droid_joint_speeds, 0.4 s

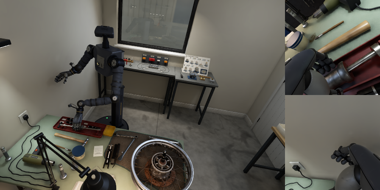R joints 22 30 -48 136 -19 -98 127, 497 -131 344, 71 41 -57, 50 -87 0, 78, tips 15 0 124, 21 93 126, 4 93 125, -12 94 122, -28 95 107. L joints 21 22 -41 82 -6 -75 80, 549 230 39, 1 -2 -100, -77 -64 0, 48, tips 15 -15 124, 21 -78 126, 4 -78 125, -13 -79 121, -27 -81 109. Torso joints 823. Base. Camera 980 1347 1157, -64 -54 -54, -69 71 11

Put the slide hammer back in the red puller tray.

[0.00, 0.00, 0.00, 0.00, 0.00, 0.00, 0.00, 0.19, 0.000, 0.000, 0.000, 0.000, 0.000, 0.000, 0.000, 0.000, 0.000, 0.000, 0.000, 0.000, 0.000, 0.000, 0.000, 0.00, -0.02, 0.00, -0.06, -0.02, 0.05, 0.02, 0.50, 0.000, 0.000, 0.000, 0.000, 0.000, 0.000, 0.000, 0.000, 0.000, 0.000, 0.000, 0.000, 0.000, 0.000, 0.000, 0.000, 0.000, 0.000, 0.000]
